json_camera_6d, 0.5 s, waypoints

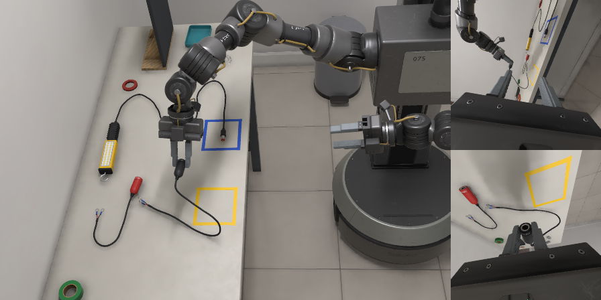R -118 32 1547, -2 92 38, 99 8 -15, 24. L 301 -34 1565, -96 7 28, 26 60 76, 57. Camera 1348, -10 -64 -76
{"right": {"position": [-0.118, 0.032, 1.547], "rotation": [0.167, -0.374, 0.912, 0.986, 0.083, -0.146], "gripper": 0.024}, "left": {"position": [0.301, -0.034, 1.565], "rotation": [0.112, -0.796, 0.595, 0.262, 0.601, 0.755], "gripper": 0.057}}

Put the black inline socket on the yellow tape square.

{"right": {"position": [-0.040, 0.094, 1.606], "rotation": [0.184, -0.456, 0.871, 0.982, 0.058, -0.177], "gripper": 0.000}, "left": {"position": [0.301, -0.035, 1.565], "rotation": [0.105, -0.796, 0.595, 0.267, 0.599, 0.755], "gripper": 0.057}}
